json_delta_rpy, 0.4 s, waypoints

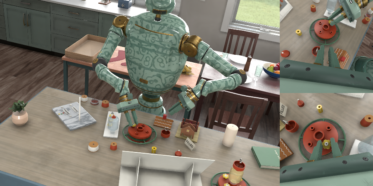R 532 153 878, 32 62 -72, 90 -44 2, 25. L 423 310 961, 44 -55 -71, -79 -62 -1, 13. Base. Camera 1773 769 1855, -78 -38 -50, -49 87 11

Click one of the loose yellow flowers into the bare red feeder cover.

{"right": {"position": {"x": -0.3, "y": -0.6, "z": -10.1}, "rotation": {"roll": -0.9, "pitch": 1.0, "yaw": -0.1}, "grip": 0.00}, "left": {"position": {"x": 1.9, "y": 0.9, "z": -1.2}, "rotation": {"roll": -0.1, "pitch": 0.1, "yaw": 0.0}}}
